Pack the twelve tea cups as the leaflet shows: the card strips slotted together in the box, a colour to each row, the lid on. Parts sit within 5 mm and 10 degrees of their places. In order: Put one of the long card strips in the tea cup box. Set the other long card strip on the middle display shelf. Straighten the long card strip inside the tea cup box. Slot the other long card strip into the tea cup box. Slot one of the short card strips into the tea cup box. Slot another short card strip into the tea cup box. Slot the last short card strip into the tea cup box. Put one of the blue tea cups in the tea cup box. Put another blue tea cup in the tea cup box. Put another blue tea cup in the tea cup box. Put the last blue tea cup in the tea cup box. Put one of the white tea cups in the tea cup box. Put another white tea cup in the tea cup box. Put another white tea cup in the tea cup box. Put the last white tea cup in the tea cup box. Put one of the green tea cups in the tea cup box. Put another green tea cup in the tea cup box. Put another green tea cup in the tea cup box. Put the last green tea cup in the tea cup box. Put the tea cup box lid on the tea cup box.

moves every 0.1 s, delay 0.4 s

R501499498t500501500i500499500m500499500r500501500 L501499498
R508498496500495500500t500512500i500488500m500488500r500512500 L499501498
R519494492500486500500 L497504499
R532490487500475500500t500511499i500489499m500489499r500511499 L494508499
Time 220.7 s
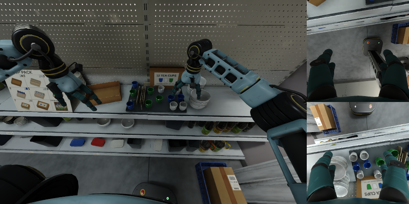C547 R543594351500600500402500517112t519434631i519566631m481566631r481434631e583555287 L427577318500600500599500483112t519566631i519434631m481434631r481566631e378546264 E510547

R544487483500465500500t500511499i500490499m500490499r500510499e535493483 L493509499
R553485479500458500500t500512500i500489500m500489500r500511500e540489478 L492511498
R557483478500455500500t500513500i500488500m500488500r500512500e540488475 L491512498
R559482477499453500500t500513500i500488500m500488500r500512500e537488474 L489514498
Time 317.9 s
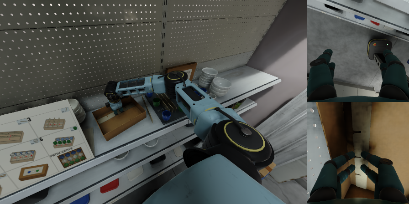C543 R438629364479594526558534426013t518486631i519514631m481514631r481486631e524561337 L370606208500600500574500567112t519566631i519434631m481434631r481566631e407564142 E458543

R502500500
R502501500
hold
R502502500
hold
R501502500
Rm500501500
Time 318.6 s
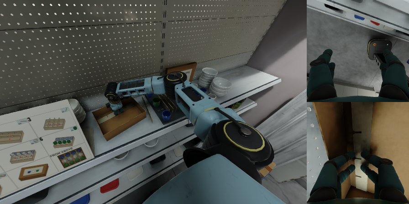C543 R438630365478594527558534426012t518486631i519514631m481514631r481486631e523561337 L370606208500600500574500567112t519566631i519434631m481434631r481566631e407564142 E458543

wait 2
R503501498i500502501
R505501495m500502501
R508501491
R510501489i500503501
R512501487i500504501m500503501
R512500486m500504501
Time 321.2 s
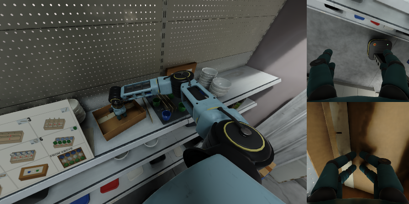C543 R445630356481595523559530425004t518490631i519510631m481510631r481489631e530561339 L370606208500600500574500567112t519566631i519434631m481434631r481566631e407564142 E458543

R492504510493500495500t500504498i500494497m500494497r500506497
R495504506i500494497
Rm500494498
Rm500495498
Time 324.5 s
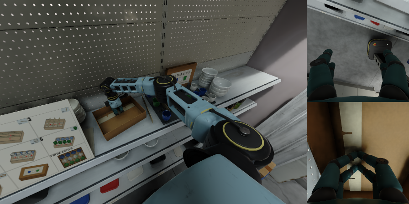C543 R440631362497600505563506422000t518493630i519506630m481506630r481493630e514563334 L370606208500600500574500567112t519566631i519434631m481434631r481566631e407564142 E458543

R511500488t500510496i500485493r500515493
R511500488
R509500491m500485493
R506500494
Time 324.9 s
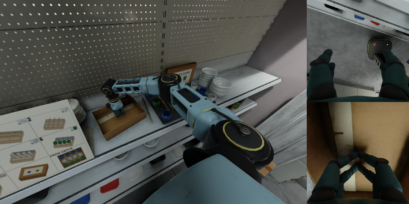C543 R443632358497600505562506422000t518494630i519506630m481506630r481495630e518562336 L370606208500600500574500567112t519566631i519434631m481434631r481566631e407564142 E458543

Rt500511495i500484492r500516492
Rt500507497i500489495m500489495r500511495
Rt500502500i500496499m500497499r500503499
Rt500501499i500497498
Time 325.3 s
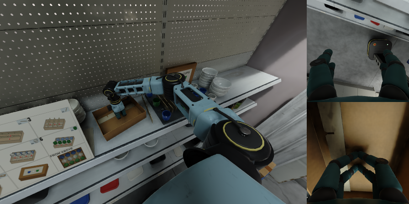C543 R446632354497600505563506422000t518495630i519506630m481506630r481495630e522562337 L370606208500600500574500567112t519566631i519434631m481434631r481566631e407564142 E458543

Ri500497498m500497498
R501497501499500500500m500497498
R499491502498500499500
R498486504497500498500
R497484504496500497500r500503498
R498487503
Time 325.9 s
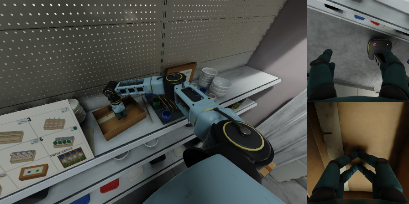C543 R447632354497600504563505422000t518494630i519507630m481507630r481494631e523562337 L370606208500600500574500567112t519566631i519434631m481434631r481566631e407564142 E458543

R499491501
hold
hold
hold
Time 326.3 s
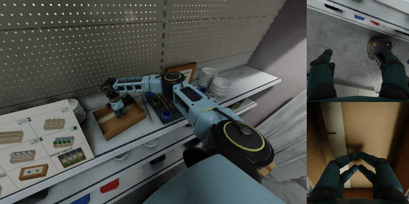C543 R446628355499600501563501422000t518494630i519507630m481507630r481494631e521561336 L370606208500600500574500567112t519566631i519434631m481434631r481566631e407564142 E458543

hold
Rt500501500i500497499m500497499
Rt500492503i500506502m500506502r500494502
Rt500478505i500523505m500523505r500474506
Rt500459505i500546505m500545505r500451505
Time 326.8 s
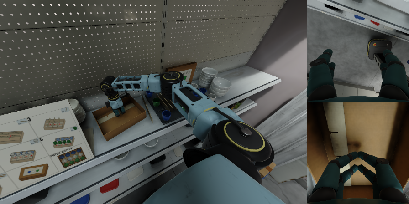C543 R445627355500600500563500422000t518494630i519507630m481507630r481494630e519560336 L370606208500600500574500567112t519566631i519434631m481434631r481566631e407564142 E458543

Rt500455500i500545501m500547501r500455501
Rt500468497i500536496m500539496r500463495
Rt500478495i500523495m500523495r500478494
Ri500513496m500512496r500488496
Rt500494498m500505498r500495498
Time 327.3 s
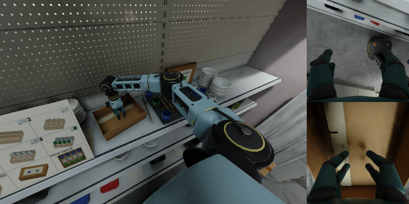C543 R445627355500600500563500422058t518462637i519536637m481536637r481462637e519560336 L370606208500600500574500567112t519566631i519434631m481434631r481566631e407564142 E458543

R501500501t500504499i500497499m500497499r500503499
R499502504t500509502i500487503m500487503r500513503
R496504507t500504500i500496500m500496500r500504500
R495506508t500508502i500485503m500486503r500514503
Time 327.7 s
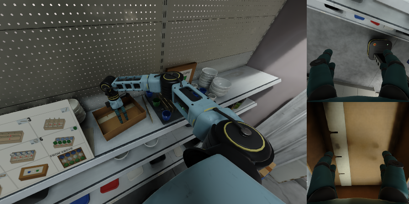C543 R445627355500600500563500422112t518434632i519565632m481566632r481434632e519560336 L370606208500600500574500567112t519566631i519434631m481434631r481566631e407564142 E458543

R495508507t500521503i500468502m500468502r500532502
R497508506t500501500i500497500m500497500r500503500
R499507503t500491497i500514496m500513496r500487496
hold
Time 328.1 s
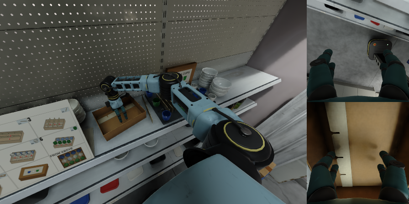C543 R444627357500600500563500422102t518440632i519558633m481559633r481441633e518560336 L370606208500600500574500567112t519566631i519434631m481434631r481566631e407564142 E458543

hold
R501500500
hold
hold
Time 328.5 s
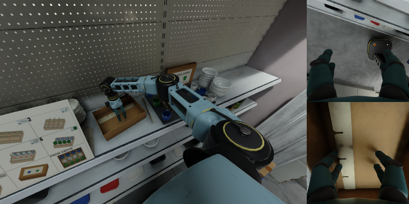C543 R443630358500600500563500422094t518443633i519553633m481553633r481447633e515562334 L370606208500600500574500567112t519566631i519434631m481434631r481566631e407564142 E458543

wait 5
R502502499
R502504499
R502505499
R502504500
R502503499
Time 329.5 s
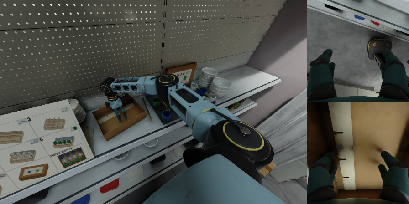C543 R443630358500600500563500422105t518439631i519561631m481560631r481440631e515562334 L370606208500600500574500567112t519566631i519434631m481434631r481566631e407564142 E458543

R503501497
R505500495
R508500492
R510499490
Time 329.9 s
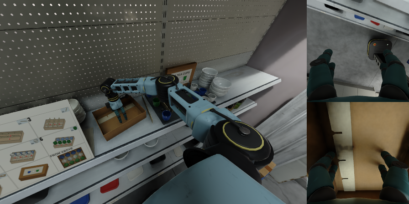C543 R443632358500600500563500422105t518439631i519561631m481560631r481440631e515563334 L370606208500600500574500567112t519566631i519434631m481434631r481566631e407564142 E458543

R512499488
R512499487
R512500486
R512500486
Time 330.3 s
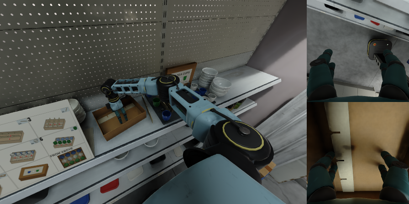C543 R444632357500600500563500422105t518439631i519561631m481560631r481439631e517563335 L370606208500600500574500567112t519566631i519434631m481434631r481566631e407564142 E458543

R511500487
R510499490
R508499492
hold
